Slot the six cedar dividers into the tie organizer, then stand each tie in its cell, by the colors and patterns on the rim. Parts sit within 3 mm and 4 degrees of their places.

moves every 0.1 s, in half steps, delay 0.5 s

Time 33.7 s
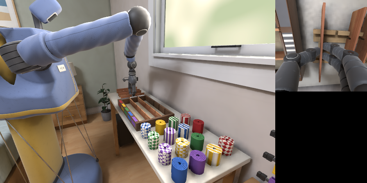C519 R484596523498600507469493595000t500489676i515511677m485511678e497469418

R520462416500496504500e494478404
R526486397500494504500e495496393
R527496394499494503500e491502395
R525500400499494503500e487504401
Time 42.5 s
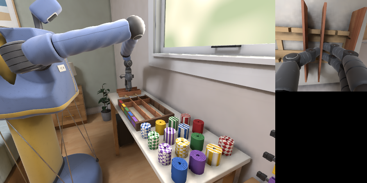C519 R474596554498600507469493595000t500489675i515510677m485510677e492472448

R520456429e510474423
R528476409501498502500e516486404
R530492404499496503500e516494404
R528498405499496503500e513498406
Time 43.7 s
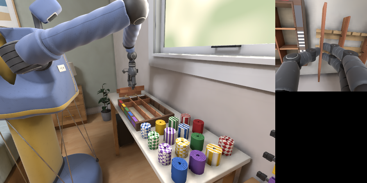C519 R486578513496600508466491594000t500489676i515510677m485510678e494458403

R527498408498496501500e480500412
R525500413e480506416
R524502420498498501500e481506427
R516508444e487508448
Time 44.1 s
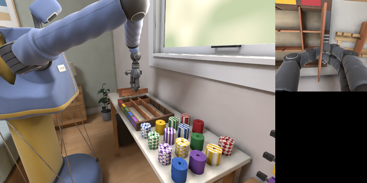C519 R492578494495600508464491593000t500489676i515510677m485510678e492459382

R508512467e494512471
R503508487e499510485
Re500504496
R498498501
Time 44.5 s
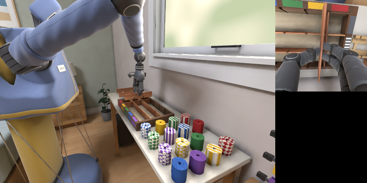C519 R499578472494600508462490592000t500489676i515510677m485510678e487459363

hold
hold
R499502503499498498500
R499506503497496499500
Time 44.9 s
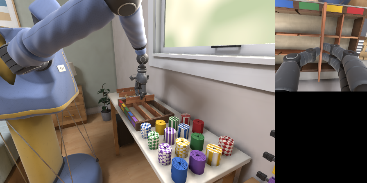C519 R501580467494600508462491592000t500489676i515510677m485510678e486460360

R499508503
R499510503
R499512503
R499510503
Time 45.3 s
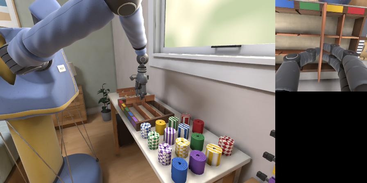C519 R501581467494600507462491592000t500489676i515510677m485510678e486460360

R499506503
R499502503
R498504501501500497500
R496508500504500494500
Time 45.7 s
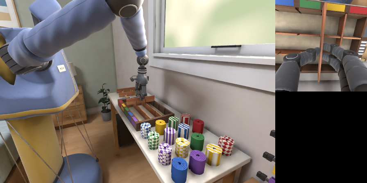C519 R501584467494600506461492592000t500489676i515510677m485510678e487462361

R494510501503500492500
R494510501503500492500
R496514502501500497500e503508496
R497520499e504512500
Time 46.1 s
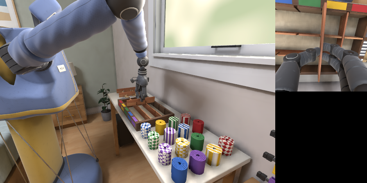C519 R502585467495600506461492592000t500489676i515510677m485510678e488463361

R498526501499500503500e507518505
R499528503
R499522503
R498514501
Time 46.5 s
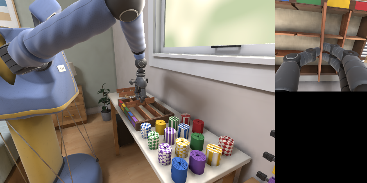C519 R501588467499600508460492591000t500489676i515510677m485510678e488464360

R498504501
hold
hold
Rt500516492i500487495m500486494
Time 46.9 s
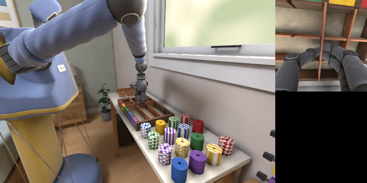C519 R501595467498600508460492591000t500489676i515510677m485510678e489468361

Rt500506497i500496498m500495498
Rt500499500i500501500m500501500
Rt500498500i500502500m500502500
Rt500497500i500503500m500503500
Rt500497500i500503500m500503500
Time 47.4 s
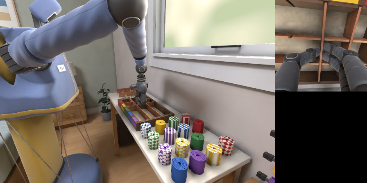C519 R501595467498600508460492591000t500488676i515511677m485510678e489468361

hold
Rt500498500i500502500m500503500
R498496501t500498500
R498480501i500501500m500502500
R496460505
R491440518i500501500
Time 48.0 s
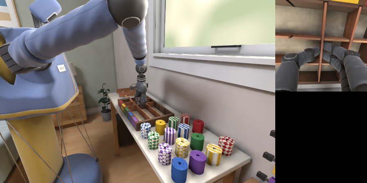C519 R501596467498600508460492591008t500484676i515515677m485514678e489468361

R483430538e495460525
R474450567498502501500e508468559
R464478592498504501500e520488584
R459494604498504501500e525500597
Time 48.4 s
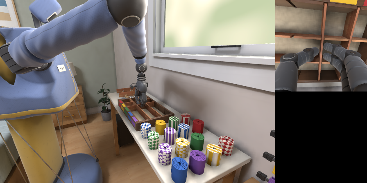C519 R501590467498600508460492591012t500482676i515516677m485516678e488466361

R458498602500504500500e521504595
R457498601e518506592
R459498600500504500500e515508596
R459496604e512508597
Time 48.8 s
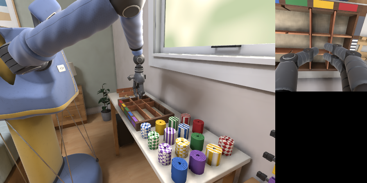C519 R495581483498600507462493592012t500482676i515517677m485517678e490459373

R459498604502504499500e505506598
R458498602502504499500
R459498600500504500500
R462500596
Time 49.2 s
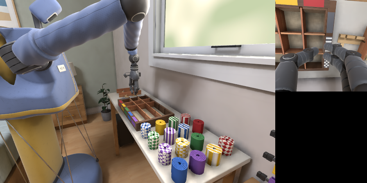C519 R487581503498600507465493593012t500482676i515517677m485517678e494459396

R463500591502502499500e492510585
R472504568502502499500e493510564
R480506544502502499500e496510540
R490504521
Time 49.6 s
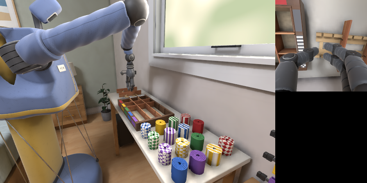C519 R477581528498600506468493594012t500482676i515517678m485517678e494460419

hold
hold
hold
hold
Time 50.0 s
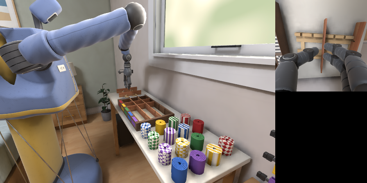C519 R472582541498600507469493595012t500482676i515517678m485517678e492462434

R508524507
R520550512
R522556511
R515542508500500500500
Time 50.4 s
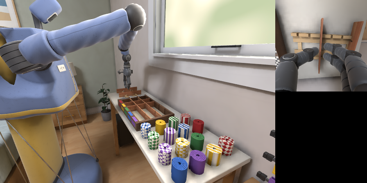C519 R472583542498600507469493595012t500482676i515517678m485517678e492462435

R507526505
R501514502e502510504
Re500500500
hold
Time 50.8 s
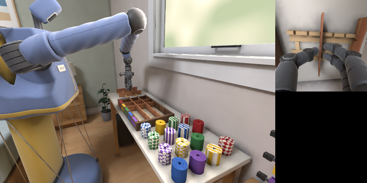C519 R476591543498600507469493595012t500482676i515517678m485517678e494469437

hold
hold
Rt500503500i500496500m500495500
hold
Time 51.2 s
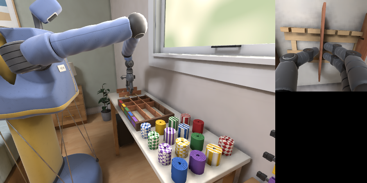C519 R477596544498600507469493595012t500482676i515517678m485517678e494471438

Rt500503501m500495500
Rt500503501i500496501m500495500
Rt500504500m500495500
Rt500502500i500496500m500499500
R498500501t500505498i500497498m500496498
Rt500514494i500490495m500489495
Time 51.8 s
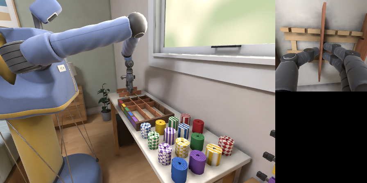C519 R477595544498600507469493595006t500485676i515514678m485513678e494471438

Rt500522489i500484492m500483492
Rt500524487i500482492m500481491
R496488502m500481491
R496470502i500482492
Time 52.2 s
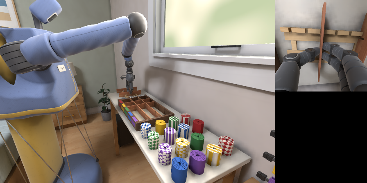C519 R477595544498600507469493595003t500486677i515511679m485511679e494471438

R499448498
R501424493
R509424469e495454455
R521446435501498502500e502464425
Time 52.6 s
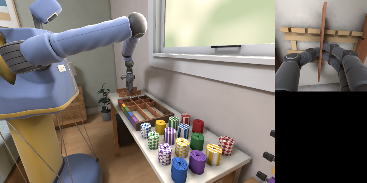C519 R477596544498600507469493595000t500489676i515510677m485510678e494470438

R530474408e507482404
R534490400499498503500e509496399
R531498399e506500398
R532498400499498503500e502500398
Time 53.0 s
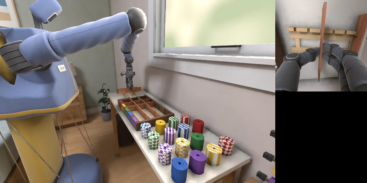C519 R477583542499600508469492595000t500489676i515510677m485510678e493462432

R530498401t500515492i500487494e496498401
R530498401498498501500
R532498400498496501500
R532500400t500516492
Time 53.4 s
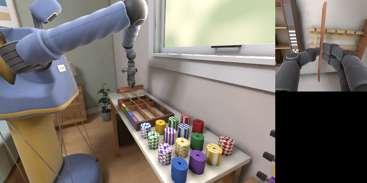C519 R485578519497600508468491594000t500496673i515505676m485504676e494459409

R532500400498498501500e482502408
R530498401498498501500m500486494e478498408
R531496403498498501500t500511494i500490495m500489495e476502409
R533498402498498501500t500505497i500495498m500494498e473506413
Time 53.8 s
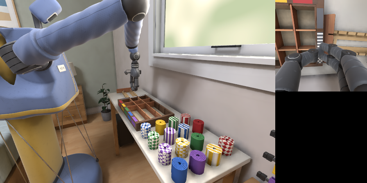C519 R491578499496600508466491594000t500496673i515505676m485504676e492458387

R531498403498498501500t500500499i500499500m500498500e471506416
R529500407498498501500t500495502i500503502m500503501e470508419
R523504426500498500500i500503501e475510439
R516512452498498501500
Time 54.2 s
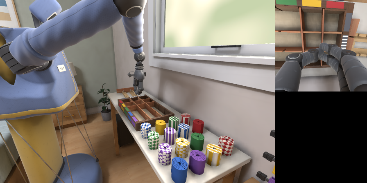C519 R500578474495600508464491593000t500496673i515505676m485505676e488459365

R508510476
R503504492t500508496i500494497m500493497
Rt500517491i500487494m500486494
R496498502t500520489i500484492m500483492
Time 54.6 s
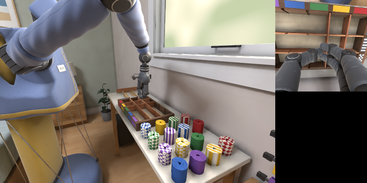C519 R506579454494599508463490592000t500492675i515507677m485507677e481460348

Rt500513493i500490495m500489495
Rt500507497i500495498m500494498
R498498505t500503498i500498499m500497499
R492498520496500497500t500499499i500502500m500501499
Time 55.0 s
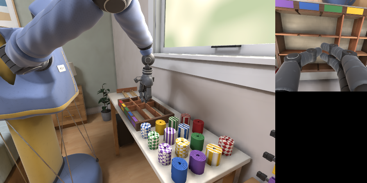C519 R508580450493599507462491592000t500494674i515505676m485505676e480461346

R486496539491500496500t500491501i500509501m500509501
R477496566486502494500t500486502i500513502m500514502
R469498585482502491500t500487503
R467498593479502490500t500493502
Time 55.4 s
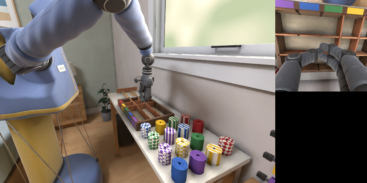C519 R508581450494600507462491592000t500495674i515505676m485504676e480461347

R466498592477502489500t500498501
R467498589479502490500
R467498589479502490500
R469498588479502490500t500501500m500499500
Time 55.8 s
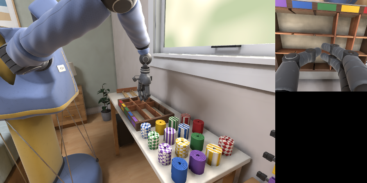C519 R504580461497600500463499593008t500484675i515514677m485514678e487458366

R469498588480500492500i500499500
R470498587482500491500e484494650
R470500583481502489500e475494650
R471500580482502491500e465490646
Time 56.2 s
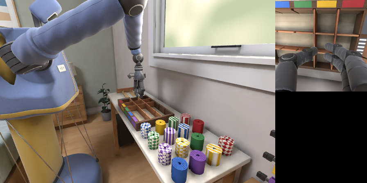C519 R498581480504599484465517592016t500480676i515518678m485519678e492454400

R472504577483502493500e452486644
R474512576482500491500e444492645
R474522572484500490500e440502638
R483532549490500494500e451504602
